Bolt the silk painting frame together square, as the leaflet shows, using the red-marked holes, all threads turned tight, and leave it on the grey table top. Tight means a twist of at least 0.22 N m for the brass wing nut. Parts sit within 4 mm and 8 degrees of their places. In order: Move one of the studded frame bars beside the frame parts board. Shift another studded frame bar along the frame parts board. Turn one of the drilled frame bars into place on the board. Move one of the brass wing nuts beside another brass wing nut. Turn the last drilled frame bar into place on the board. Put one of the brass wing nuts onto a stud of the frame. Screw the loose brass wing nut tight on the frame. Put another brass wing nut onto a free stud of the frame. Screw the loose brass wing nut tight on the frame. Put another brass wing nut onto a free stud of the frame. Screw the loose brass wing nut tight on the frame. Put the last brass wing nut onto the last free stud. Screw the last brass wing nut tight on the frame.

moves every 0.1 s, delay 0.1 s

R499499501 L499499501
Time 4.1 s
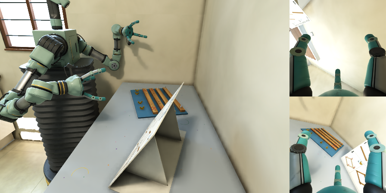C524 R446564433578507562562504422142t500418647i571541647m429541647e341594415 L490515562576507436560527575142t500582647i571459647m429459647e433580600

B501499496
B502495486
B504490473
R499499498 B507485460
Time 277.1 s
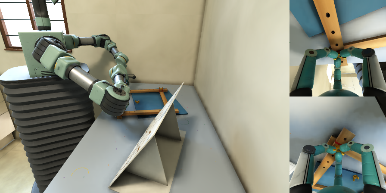C524 R466618456500600500489500599009t500487632i517505633m495506631e472566387 L460618542500600500533500406010t500515631i508496630m488492632e418531590

Rt502512490
Rt502512490i472497480
Rt502512490
R499499500500505499500t502512490
R499500500500510499500t502512490i472497480
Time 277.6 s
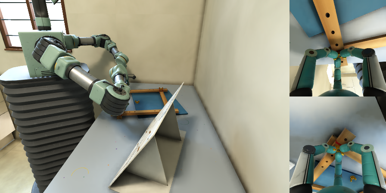C524 R466618456499600500484500599009t500487632i516506633m494506631e472566387 L460618542500600500533501406010t500515631i508496630m488492632e418531590

R499500499500515499500t502512490
R499501499499517499500t502512490
R499499500500497500500t502512490 L499499500500500500500
Rt502512490m510487489
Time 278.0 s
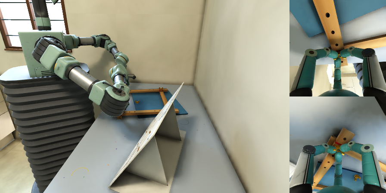C524 R466618456500600500496500600009t500487632i516506633m495505631e471567386 L460618542500600500533501406010t500515631i508496630m488492632e418531590

Rt502512490i471498479
Rt502512490
Rt502512490
R499499500500502499500t502512490i473496480
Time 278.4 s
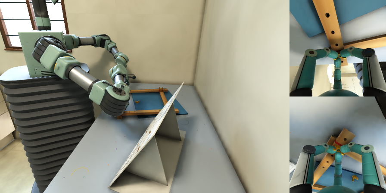C524 R466618456500600501488499599009t500487632i515507633m494505631e472566386 L460618542499600500533501406010t500515631i508496630m488492632e418531590

R499499500500507499500t502512490
R499500500500511500500t502512490
R499500499499514500500t502512490
R499500499499514500500t502512490m510487489
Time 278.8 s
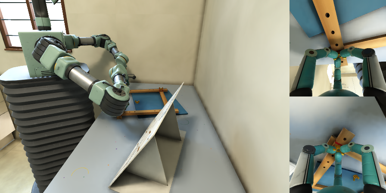C524 R466618456500600501492499600009t500487632i515507633m494505631e471567386 L460618542499600500533501406010t500515631i508496630m488492632e418531590

R499499500500497500500t502512490i472495479 L499499500500500500500
Rt502512490m509488490
Rt502512490
Rt502512490
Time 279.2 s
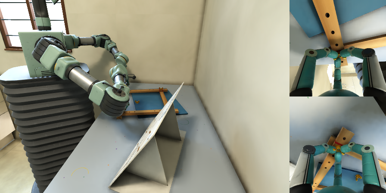C524 R466618456499600500495499600009t500487632i515508633m494504631e471567386 L460618542499600500532501405010t500515631i508496630m488492632e418531590

R499499500t502512490m510489490
R499499500500503499500t502512490
R499499500500509499500t502512490i473493479
R499500499500514499500t502512490
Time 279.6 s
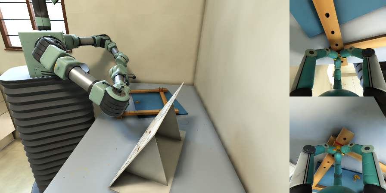C524 R466618456499600501493499600009t500487632i514509633m494504631e471567386 L460618542499600501532501405010t500515631i508496630m488492632e418530590

R499500499500518499500t502512490
R499501499499517499500t502512490m509490491
R499499500500495500500t502512490 L499499500500500500500
Rt502512490
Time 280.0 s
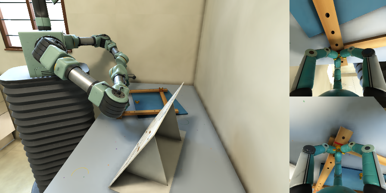C524 R466618456500600501508499600008t500487632i516508633m496504631e470568386 L460618542499600501532501405010t500515631i508496630m488492632e418530590

Rt502512490i472493478
Rt502512490
Rt502512490
R499499500500504499500t502512490i473492478m509492491
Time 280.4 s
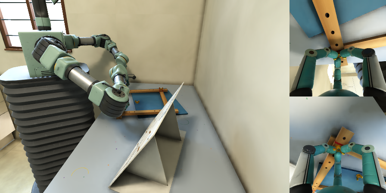C524 R466618456499600501499499600008t500487632i515509633m494503631e471567386 L460618542499600501532501405010t500515631i508496630m488492632e418530589

R499499500500509499500t502512490m509492492
R499500499500514499500t502512490
R499500499499517500500t502512490
R499500499499517500500t502512490
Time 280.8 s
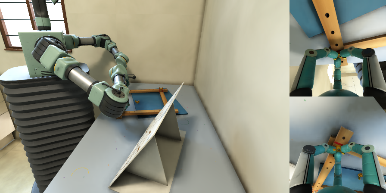C524 R466618456500600501508499600008t500487632i516508633m495504631e470568386 L460618542499600501532501405010t500515631i508496630m488492632e418530589

R499499500500498500500t502512491i472492478 L499499500500500500500
Rt502512490i471492477m507493493
Rt502512490
Rt502512490
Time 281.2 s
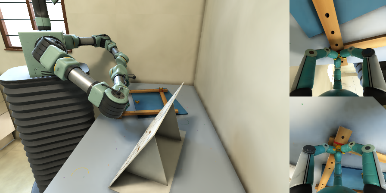C524 R466618456499600501510499600008t500487632i516508633m495503631e470568386 L460618542499600501532501405010t500515631i508496630m488492632e418530589

Rt502512490i472491477
R499499500500502499500t502512491
R499499500500507499500t502512491
R499500500500512499500t502512491m508494494
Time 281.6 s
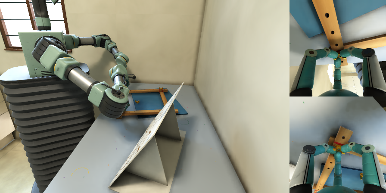C524 R466618456500600501508499600008t500487632i516508633m495503631e470568386 L460618542499600501532501405010t500515631i508496630m488492632e418530589

R499500499499516499500t502512491
R499501499499518499500t502512491
R499499500500497500500t502511490i471491476 L499499500500500500500
Rt502511490
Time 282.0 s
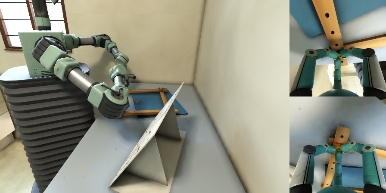C524 R466618456500600501523499597008t500488632i518508633m497503631e470569386 L460618542499600501532501405010t500515631i508495630m488492632e418530589

Rt502511491
Rt502511491
Rt502511491m507495495
R499499500500503499500t502511491
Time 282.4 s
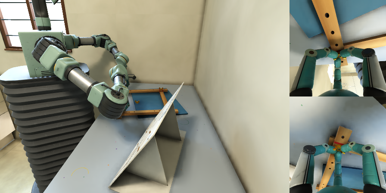C524 R466618456499600501514499599008t500488632i517508633m496503631e470569386 L460618542499600501531501405010t500515631i508495630m488492632e418530589

R499499500500507499500t502511491
R499500500499512499500t502511491
R499501499499516500500t502511491i472490475
R499501499499517500500t502511491
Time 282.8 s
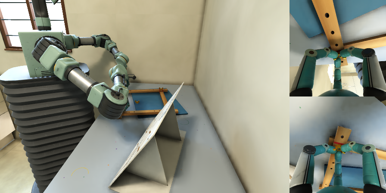C524 R466618456500600501521499598008t500488632i517508633m497503631e470569386 L460618542499600501531501405010t500515631i508495630m488492632e418530589

R499499500500496500500t502511491m506496495 L499499500500500500500
Rt502511491m505496496
Rt502511491i470491475
Rt502511491
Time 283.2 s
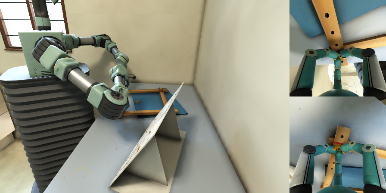C524 R466618456499600501519499598008t500488632i518508633m497503631e470569386 L460618542499600501531501405010t500515631i508495630m488492632e418530589

Rt502511491
R499499500500503499500t502511492
R499499500500508499500t502511492
R499500500499512499500t502511491
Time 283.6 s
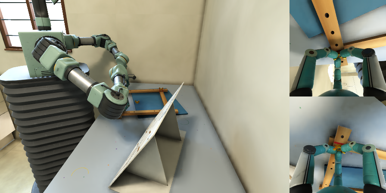C524 R466618456500600501520499598008t500488632i518508633m497503631e470569386 L460618542499600501531501405010t500515631i508495630m488492632e418530589

R499500499499514499500t502510491
R499499500500500500500t502510491 L499499500500500500500
Rt502510492m504497497
Rt502510492i470491474
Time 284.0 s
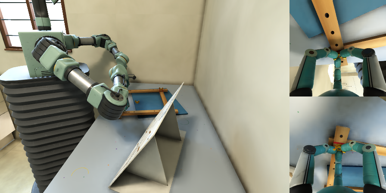C524 R466618455500600501526499597008t500488632i518507633m497504631e469570386 L460618542498600501531501405010t500515631i508495630m488492632e418530589

Rt502510492i470490474
Rt502510492
Rt501509492i475489480
R499498501499495499500t501504497i486495492m502499499
R499498501499488499500t500499500i499500500m499500500
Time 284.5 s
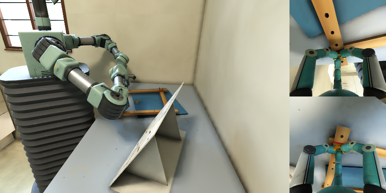C524 R466618456500600501523499597008t500488632i518508633m497503631e469570386 L460618542498600501531501405010t500515631i508495630m488492632e418530589

R498498502498483499500t500498500i501501500m498501500
R498498501499481499500t500497500i503502500m497502500
R497498501499484499500t500496500i504502500m496503500
R496498500500488500500t500490500i508506500m486508501
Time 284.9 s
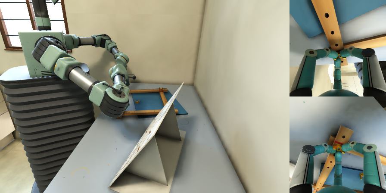C524 R466618456501600500505500600012t500486632i520509633m495504631e471568387 L460618542498600501531501405010t500515631i508495630m488492632e418530589

R495497501500493500500t500482501i510507502m481510502
R495497500t500482501i506505500
Rt500489500i501502499
R496498500t500500499i497500498m495502500
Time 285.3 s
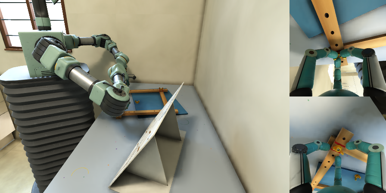C524 R465617456501600500496500600044t500468633i528515634m478514633e472567387 L460618542498600501531501405010t500515631i508495630m488492632e418530589

R496496500t500504500
R496494500m499500500
R497489500
R498484501t500501500
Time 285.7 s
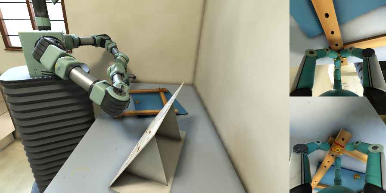C524 R464616456501600500496500600043t500470633i525515632m475515632e472567387 L460618542498600501531501405010t500515631i508495630m488492632e418530589

R499478501
R499474501
R499478500
hold
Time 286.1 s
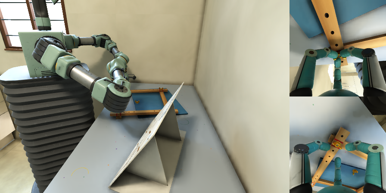C524 R464609456501600500496500600042t500471633i525515632m475515633e474564388 L460618542498600501531501405010t500515631i508495630m488492632e418530589

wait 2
R499498500
hold
R500498502500497499500
R502496506500489499500
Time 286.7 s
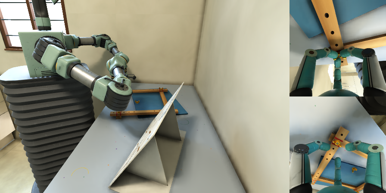C524 R464607456501600500496500600042t500471633i525515632m475515633e475562389 L460618542498600501531501405010t500515631i508495630m488492632e418530589

R505495512501477497500
R509496519501461496500
R512498524501448494500
R514499528501440493500
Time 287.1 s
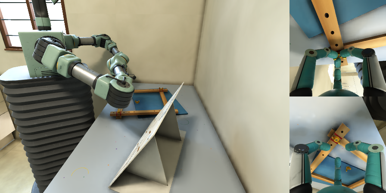C524 R466607459503600501474500597042t500471633i525515632m475515633e477560391 L460618542498600501531501405010t500515631i508495630m488492632e418530589

R515500530501437492500
R515500530500436491500
R516500530498435490500
R515499530497435489500
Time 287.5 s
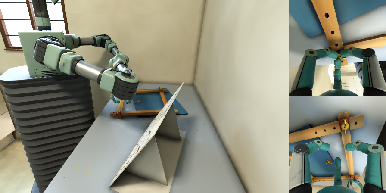C524 R471607469509599506418504558042t500471633i525515632m475515633e481554397 L460618542498600501531501405010t500515631i508495630m488492632e418530589

R516499530496436488500
R515500530496436488500
R515500530495436488500
R515500530493436486500
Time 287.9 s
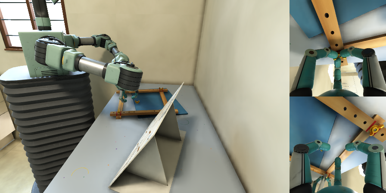C524 R477607480516598512404518478042t500471633i525515632m475515633e485546406 L460618542498600501531501405010t500515631i508495630m488492632e418530589

R515500530492437485500
R515500530491438484500
R515499528492442485500
R512499524493451487500
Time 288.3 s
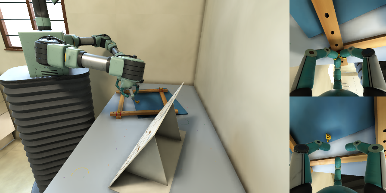C524 R482608489521596516439526425042t500471633i525515632m475515633e487541413 L460618542498600501531501405010t500515631i508495630m488492632e418530589

R509499518495463490500
R505499511497477494500
hold
hold
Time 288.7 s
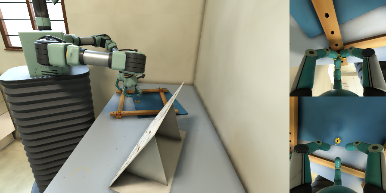C524 R486608496524595520484524404042t500471633i525515632m475515633e488536418 L460618542498600501531501405010t500515631i508495630m488492632e418530589

hold
hold
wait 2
R503509502492499508500
R508519505485499516500
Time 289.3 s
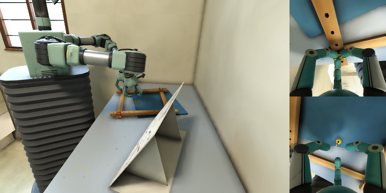C524 R487609496523596519487522403042t500471633i525515632m475515633e489536419 L460618542498600501531501405010t500515631i508495630m488492632e418530589

R509525507482498520500
R507525507485499518500
R503523504490499512500
R501521502
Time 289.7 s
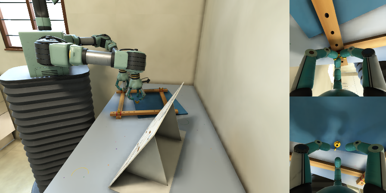C524 R489617498502600501486502401042t500471633i525515632m475515633e488538430 L460618542498600501531501405010t500515631i508495630m488492632e418530589

R499518500
R499514499
R499509499
hold
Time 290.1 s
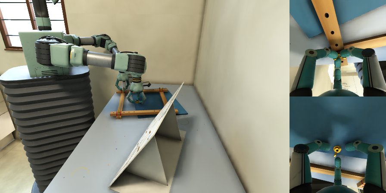C524 R489622498500600500486500401042t500471633i525515632m475515633e488541431 L460618542498600501531501405010t500515631i508495630m488492632e418530589

hold
hold
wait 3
Rt500505500i496498500m504497500
hold
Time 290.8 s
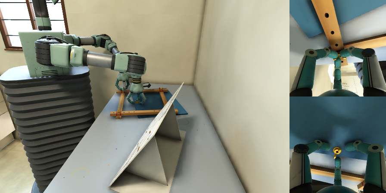C524 R489623498501600500486500401042t500471633i525515632m475515633e488542431 L460618542498600501531501405010t500515631i508495630m488492632e418530589

Rt500505500i496498500m504497500
Rt500503500i496497500m501500500
Rt500503500i496497500
Rt500503500i496497500
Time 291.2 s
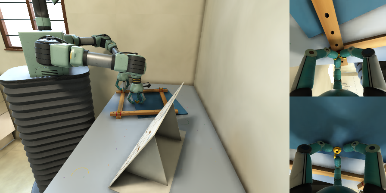C524 R489623498501600500486500401032t500477633i520512632m478513633e488542431 L460618542498600501531501405010t500515631i508495630m488492632e418530589

Rt500503500i496498500
Rt500503500i496498500
Rt500503500i496498500
Rt500503500i496498500
